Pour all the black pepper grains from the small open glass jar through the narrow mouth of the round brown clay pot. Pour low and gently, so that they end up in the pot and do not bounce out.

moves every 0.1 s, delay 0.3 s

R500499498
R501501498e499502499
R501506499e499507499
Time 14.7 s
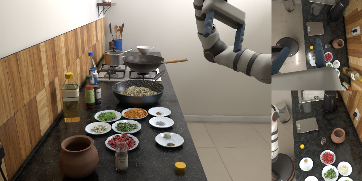C520 R548523430474573437410458488096e573544487

R500512499e500513500
R500517498e500518500
R501523498e490527491
R501527499e490528491
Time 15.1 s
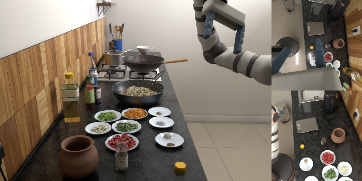C520 R548526430474573437410458488096e573547487

R500526498e497523498
R501525499e501521501
R502522500e500521500
R501523500e500521500
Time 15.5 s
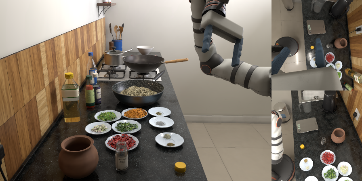C520 R548537430475574438410458487096e570558484

R500522499e500522500
R500523499e500522500
R501523499e500521500
R502523499e500521500
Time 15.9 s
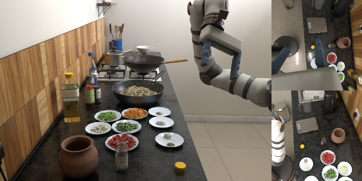C520 R548547430474574438410458487096e570568484

R501523499e500522500
R501523499e500522500
R501520499e500522500
R501515499e510514509
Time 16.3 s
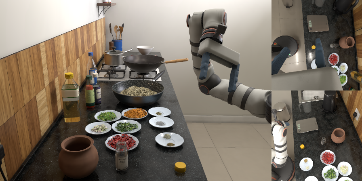C520 R548557430474574438410458487096e570578484

R501508499e510506509
Re502502502
R500499498
hold
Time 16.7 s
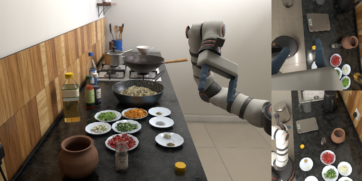C520 R548564430474573437410458488096e573584487

hold
hold
hold
R499501498501503499500
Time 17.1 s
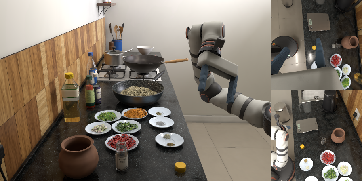C520 R548564430474573437410458488096e572585486

R494505498501508496500
R489509498502514493500
R483513498503521491500
R480517499503527490500
R477520500503532490500
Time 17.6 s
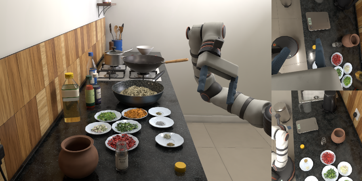C520 R546566430472575440408462495096e573584487

R472524502503537491500
R471526506503542493500
R470527509503544496500
R470527512503545500500
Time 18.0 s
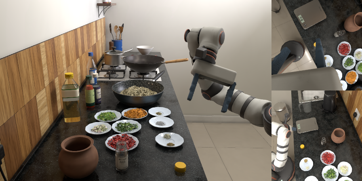C520 R536574430462582458409475534096e575581488

R470526514502545505500
R472524515501543510500
R474522515500539514500
R475518513500534518500
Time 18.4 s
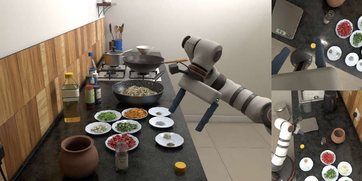C520 R523587435448585493450476583096e578573488

R477515510499529520500
R480512506498523522500
R482511502497517522500
R485510499496512521500
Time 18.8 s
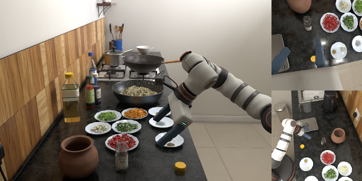C520 R511596442436572528509471595096e577565483

R487509496496508519500
R489508494495504517500
R492507493495502514500
R494507494496501511500
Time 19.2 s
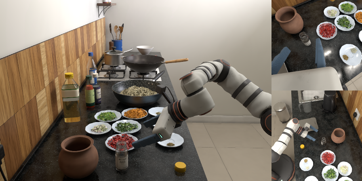C520 R503602444425552542540484590096e575559476

R497505494498500507500
R499503495498499504500
hold
hold
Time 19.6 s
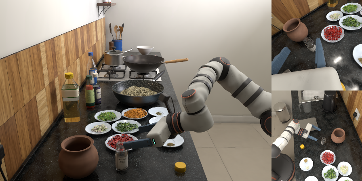C520 R500605442418539542545498589096e573557472

hold
hold
hold
hold
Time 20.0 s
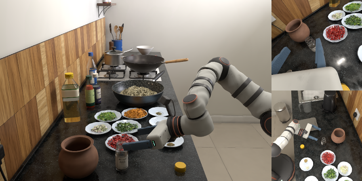C520 R499606441417538541544500590096e573557472

R501499498
hold
hold
hold
R496507501501500503500
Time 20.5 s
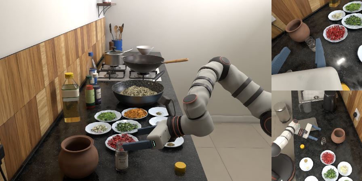C520 R499605441417538541544500590096e573556471

R491516502503500506496
R485524503504500507500
R481528504504500508480
R480527504504500507500
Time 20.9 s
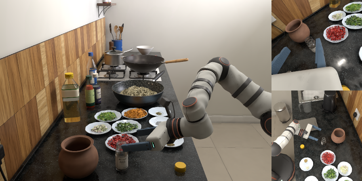C520 R497609442416533542544500590096e571557469

R482524503503499505487
R485518501501499503500
R488513499500500502495
R492508498
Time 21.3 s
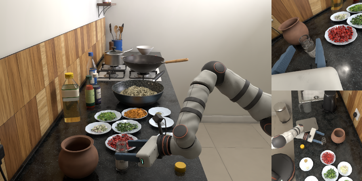C520 R488621444413522543544499590065e563559456

R496504498
R499501499
hold
hold
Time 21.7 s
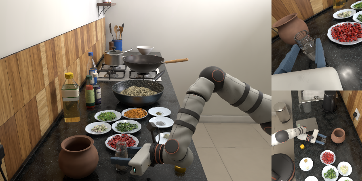C520 R484625444412521544545500589060e560560448

R501499499500500500474
hold
hold
hold
hold
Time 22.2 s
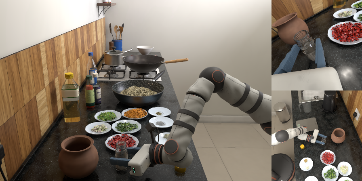C520 R484625444412521544545500589060e560560448

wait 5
R501499500
hold
hold
R501488500
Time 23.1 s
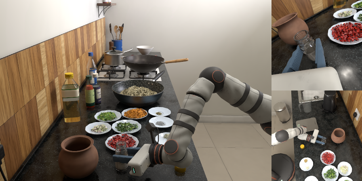C520 R484625444412521544545500590042e560560448

R501475500501500500500
R501462500503499499500
R501454500506498497500
R499458501511497495500
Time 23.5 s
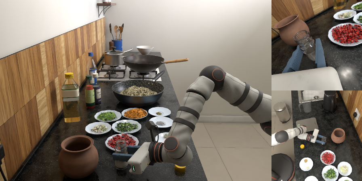C520 R484620444413521544544499590042e562558452

R496468501515496494500
R491477501516496493500
R488483501516495493500
R485485502515494493500
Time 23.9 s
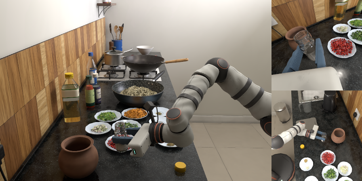C520 R483603444412521543540482590042e568555461

R483487503515494494500
R481489504516493494500
R480491503516493493500
R480493503515494494500
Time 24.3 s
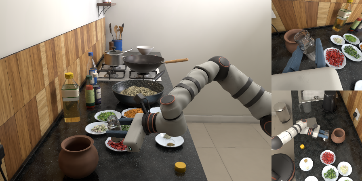C520 R476597445411521541529457586042e569555462

R481495502513494495500
R485496502510495496500
R491497501507496497500
R497499500504498498500
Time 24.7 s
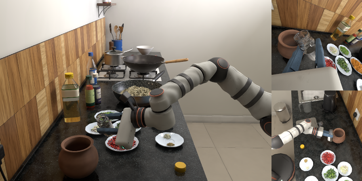C520 R466594447409521537516436575042e567555460

hold
hold
hold
R501498500
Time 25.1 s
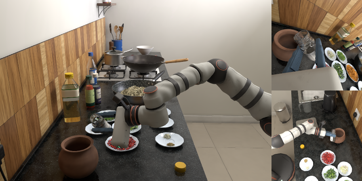C520 R463594447409521535512431571042e566556459

hold
R499499500502499500500
R494498501505498499500
R488498502509496497500
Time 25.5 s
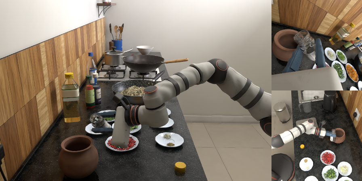C520 R463594447409521535512431571042e566556459

R483498502513495495500
R481498502515494494500
R482498502516493494500
R484498501517493495500
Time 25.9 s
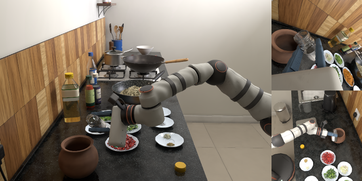C520 R458594448408521534505422562042e564557456

R487498500517494495500
R490498499517495495500
R493497498517495495500
R495497497517494495500
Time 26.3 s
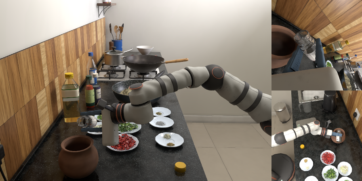C520 R449594449407521530492409540042e561560451

R497497496517494495500
R498498496516494495500
R498498495516494496500
R499498495516494496500
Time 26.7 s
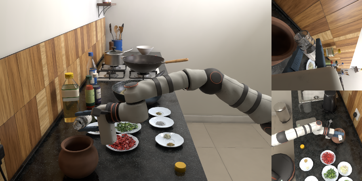C520 R446593448406521527482403514042e560562449

R499498494515494497500
R499499494514494497500
R499500494514494497500
R499500494514494498500
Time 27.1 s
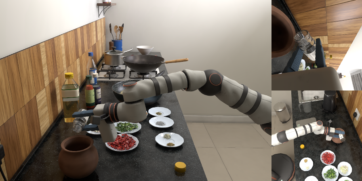C520 R444593446405521523476404488042e559563448

R499499493514493498500
R499500493515493498500
R500501493514494499500
R500501492514494499500
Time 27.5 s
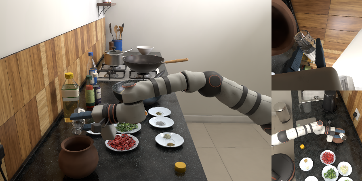C520 R443593443404520518475410465042e558564447

R501501492515494499500
R501501492515494500500
R501502492514494500500
R502502491514494500500
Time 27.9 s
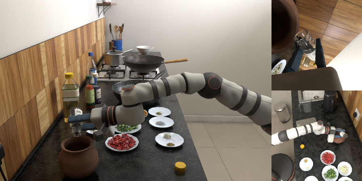C520 R442594440403519513477421444042e558564445

R502501491515494501500
R503501492515494501500
R503502492514495501500
R503502492514496502500
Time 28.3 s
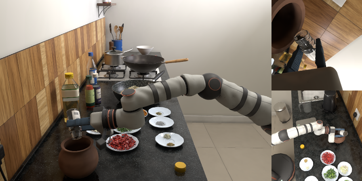C520 R442596436402516508484435425042e558564444

R504502491515496502500
R504502491516496502500
R505502492516496503500
R505502493517496503500
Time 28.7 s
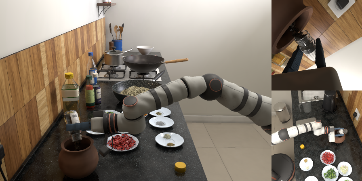C520 R442597432401513504491454412042e558564442

R505502493517497504500
R505502494516498504500
R504502495512498503500
R504501497508499502500
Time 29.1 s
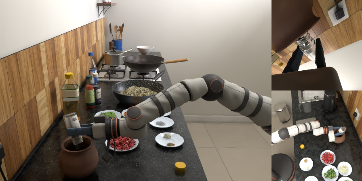C520 R443599429400508501498478402042e557564440

R503499499504500501500
R502498500
hold
hold
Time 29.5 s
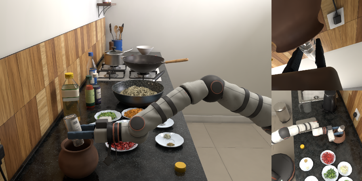C520 R444600427400505500500491400042e557565439

hold
hold
R502498501
hold
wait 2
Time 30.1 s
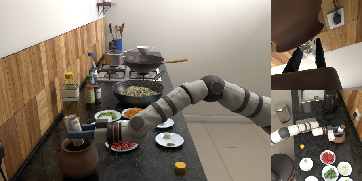C520 R444600427400505500500491400042e557565439

R501496502493501499500
R499492505484502497500
R498488510476504495500
R498485515471506495500
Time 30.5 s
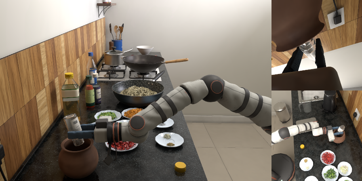C520 R444599428400506500499487401042e557564439

R498485517468508496500
R499489518468510497500
R501491517468512499500
R503492517468513500500
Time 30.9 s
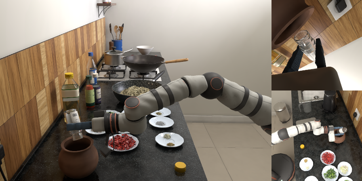C520 R442594434401514505488447416042e558563444

R505492517468513502500
R507494516468513504500
R509496515469514505500
R510497513469514506500
